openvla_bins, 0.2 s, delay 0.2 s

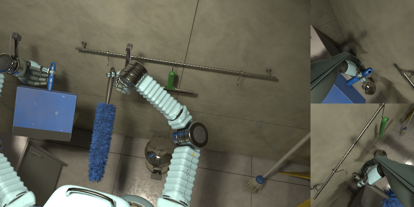R -170 -108 1003, -91 -16 39, 37 16 91, 13, tips 16 74 127, 25 103 127, 7 104 127, -11 104 122, -27 122 106. L -413 -124 1012, 86 14 49, 50 -1 -87, 15, tips 15 -74 125, 24 -105 127, 7 -107 128, -11 -111 124, -28 -126 106. Camera 2118, 2 -41 -91

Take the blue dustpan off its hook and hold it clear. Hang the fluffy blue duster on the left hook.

123 127 129 128 128 128 1 128 128 128 128 128 128 128 128 128 128 128 128 128 128 128 128 128 128 128 128 128 1 128 128 128 128 128 128 128 128 128 128 128 128 128 128 128
